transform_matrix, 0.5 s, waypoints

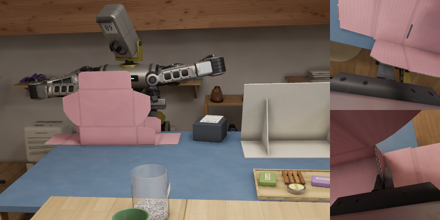R 478 -106 18, 41 1 -91, 3 -100 0, 2. L 316 168 31, 0 0 -100, 4 -100 0, 0. Base. Camera 2056 504 537, -96 -16 -24, -15 99 -4
right matrix: 0.912 0.028 0.409 0.478 0.026 -1.000 0.011 -0.106 0.409 0.001 -0.913 0.018; gripper: 0.002
left matrix: 0.999 0.036 0.003 0.316 0.036 -0.999 -0.005 0.168 0.002 0.005 -1.000 0.031; gripper: 0.000
base: 0.000 0.000 0.000

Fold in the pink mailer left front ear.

right matrix: 0.924 0.051 0.380 0.477 0.048 -0.999 0.019 -0.106 0.381 0.001 -0.925 0.005; gripper: 0.000
left matrix: 0.999 0.036 0.002 0.339 0.036 -0.999 -0.002 0.181 0.002 0.002 -1.000 0.028
